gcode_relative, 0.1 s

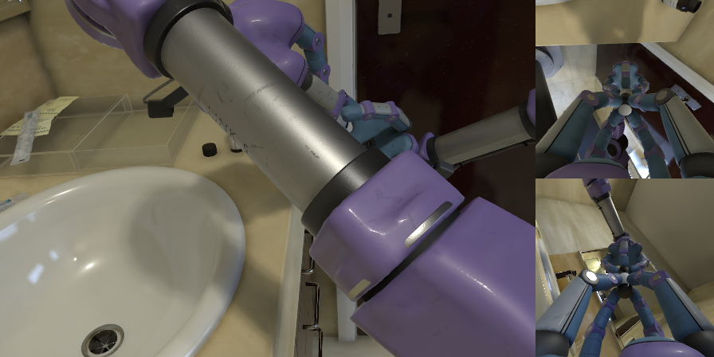R 519 37 908, 0 77 64, 69 -46 56, 20, tips 0 -19 178, 19 0 178, 0 21 179, -21 0 178. L 517 95 955, 2 -75 -66, 100 -1 4, 20, tips 0 21 176, 20 1 177, 1 -18 176, -19 -1 176. Camera 202 471 1161, 62 -58 -53, -72 -68 -11

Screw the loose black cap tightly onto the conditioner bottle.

T1 G91 G1 X0.0 Y0.0 Z0.0 A0.0 B0.0 C0.0 S6.9
T1 M100 (thumb) -0.5 -9.5 5.0
T1 M100 (index) 12.0 -2.0 7.0
T1 M100 (middle) 2.0 13.6 8.0
T1 M100 (ring) -12.1 2.0 6.5
T2 G91 G1 X0.0 Y0.0 Z0.0 A0.0 B0.0 C0.0 S4.8
